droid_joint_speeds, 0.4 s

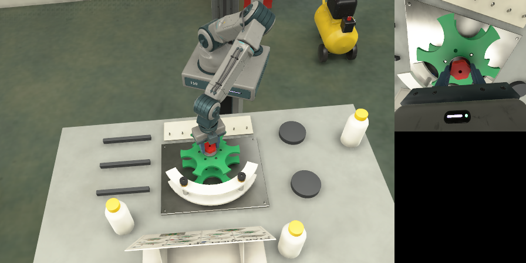R joints -58 47 -62 98 46 64 119, 563 150 126, 0 1 -100, -68 73 0, 47. Torso joints 550. Base. Camera 1306 450 1259, -56 -26 -79, -34 94 -7

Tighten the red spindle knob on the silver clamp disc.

[-0.12, 0.23, -0.32, -0.01, 0.29, 0.22, 1.78, 0.45, 0.000, 0.000, 0.000, 0.000]
